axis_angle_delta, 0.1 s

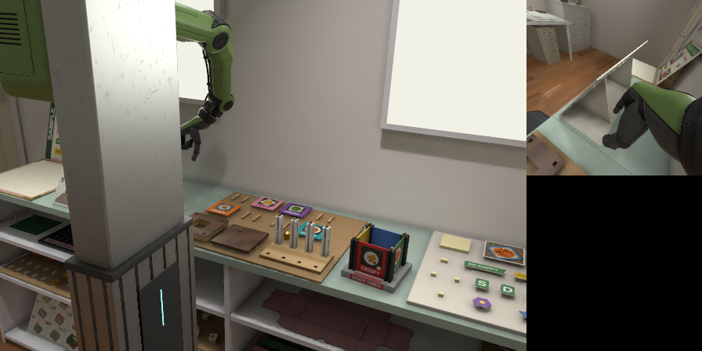R 149 -573 186, -7 32 -94, 99 15 -3, 30, tips 15 15 124, 15 78 125, 6 43 74, -10 40 66. Base. Camera -711 677 685, 39 -85 -35, -91 -42 1

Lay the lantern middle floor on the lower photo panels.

position: 0.5 0.0 0.0; rotation: -0.56 0.81 -0.16 0.3; gripper: 3.1; thumb: 0.0 -0.1 0.0; index: 0.0 0.0 0.0; middle: 0.0 0.0 0.0; ring: 0.0 0.0 0.0
base: -1.3 0.0 -0.1
